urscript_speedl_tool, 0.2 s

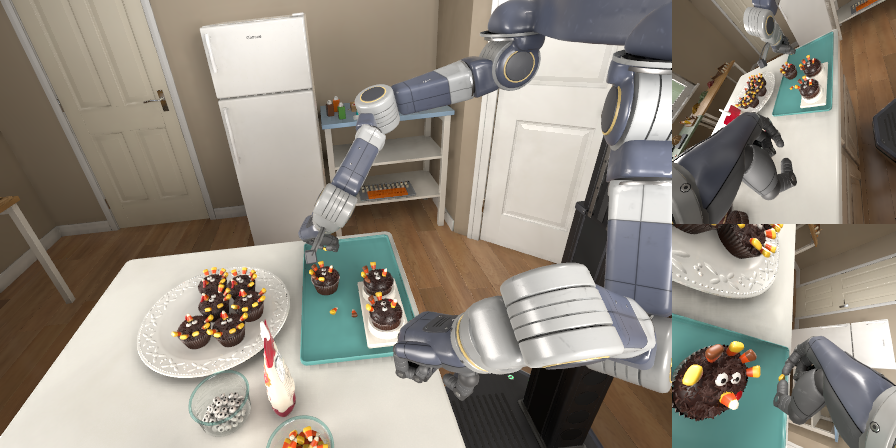R -74 524 755, 30 86 41, -85 5 53, 2, tips 17 34 107, 18 57 108, 7 44 69, -10 41 61, -21 40 55. L 89 428 302, -1 100 0, 62 0 -78, 9, tips 18 -30 106, 18 -65 108, 7 -43 74, -10 -40 66, -22 -39 59. Base. Camera 575, -5 52 86, 100 10 0

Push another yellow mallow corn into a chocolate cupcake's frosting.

speedl(in_tool([0.019, -0.138, -0.132, -0.57, 0.54, -0.57]), a=5) # right
rq_move(255) # right
set_thumb([0.000, 0.000, 0.000]) # right
set_index([0.000, 0.000, 0.000]) # right
set_middle([0.000, 0.000, 0.000]) # right
set_ring([0.000, 0.000, 0.000]) # right
set_little([0.000, 0.000, 0.000]) # right
speedl(in_tool([0.000, 0.000, 0.000, 0.00, 0.00, 0.00]), a=5) # left
rq_move(230) # left
set_thumb([0.000, 0.000, 0.000]) # left
set_index([0.000, 0.000, 0.000]) # left
set_middle([0.000, 0.000, 0.000]) # left
set_ring([0.000, 0.000, 0.000]) # left
set_little([0.000, 0.000, 0.000]) # left
set_base([0.000, 0.000, 0.00])
